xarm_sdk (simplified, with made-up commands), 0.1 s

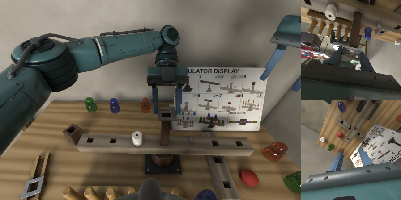R 371 -297 377, 1 0 -100, 71 71 1, 48. L 382 -47 270, -70 0 -72, -1 -100 1, 53. Base. Head 0 40. Camera 114 0 532, 77 0 -64, 0 -100 0
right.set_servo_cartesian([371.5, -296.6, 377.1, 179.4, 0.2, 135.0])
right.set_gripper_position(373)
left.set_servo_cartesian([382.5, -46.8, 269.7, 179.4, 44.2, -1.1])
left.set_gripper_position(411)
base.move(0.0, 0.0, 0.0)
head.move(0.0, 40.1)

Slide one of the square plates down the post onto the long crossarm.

right.set_servo_cartesian([371.6, -296.6, 377.0, 179.4, 0.2, 135.0])
left.set_servo_cartesian([385.0, -47.8, 263.7, 179.5, 43.7, -1.1])
left.set_gripper_position(361)
base.move(0.1, -0.1, 0.0)
head.move(0.2, 40.2)
